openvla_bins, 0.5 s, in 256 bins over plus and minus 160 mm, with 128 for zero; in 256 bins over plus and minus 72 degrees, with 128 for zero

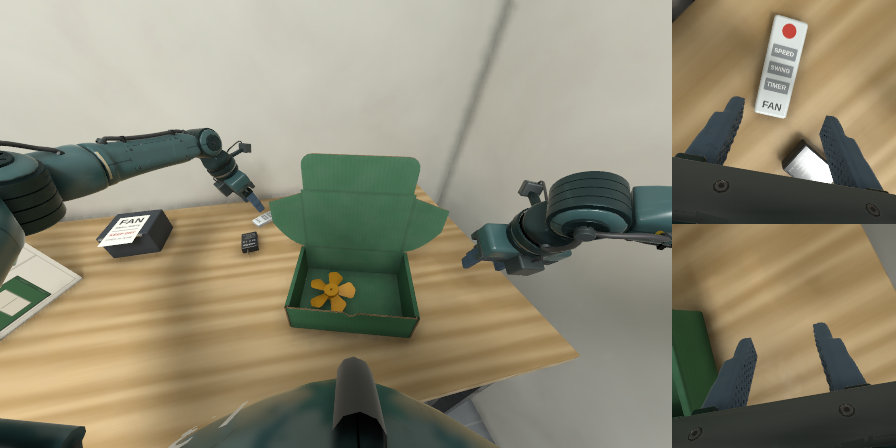R 288 76 436, 3 46 89, 100 6 -7, 50. L -248 -64 668, 25 56 79, 73 43 -53, 66. Base. Head 4 40. Camera 473, 0 -76 -65

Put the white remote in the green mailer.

128 128 128 128 128 128 117 128 130 138 129 129 129 154 128 128 128 128 128
